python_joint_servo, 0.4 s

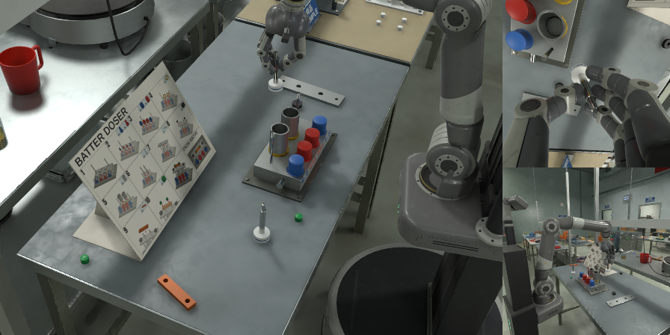R joints 11 5 -8 93 -22 87 -48, 546 -151 1047, 15 0 -99, 99 4 15, 8, tips 0 -15 175, 30 8 176, 0 17 179, -30 7 176. Torso joints 574. Base. Camera 352 1274 2017, 13 -71 -69, -98 -20 3
arm.servo_j([0.193, 0.095, -0.146, 1.627, -0.380, 1.526, -0.841])
arm.gripper.move(0.008)
arm.move_thumb(0.000, -0.015, 0.175)
arm.move_index(0.030, 0.008, 0.176)
arm.move_middle(0.000, 0.017, 0.179)
arm.move_ring(-0.030, 0.007, 0.176)
torso.move(0.574)
base.move(0.000, 0.000, 0.000)

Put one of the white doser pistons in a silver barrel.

arm.servo_j([0.121, -0.085, -0.083, 1.780, -0.421, 1.552, -0.710])
arm.gripper.move(0.000)
arm.move_thumb(0.000, -0.009, 0.173)
arm.move_index(0.030, 0.009, 0.176)
arm.move_middle(0.000, 0.005, 0.175)
arm.move_ring(-0.030, 0.008, 0.176)
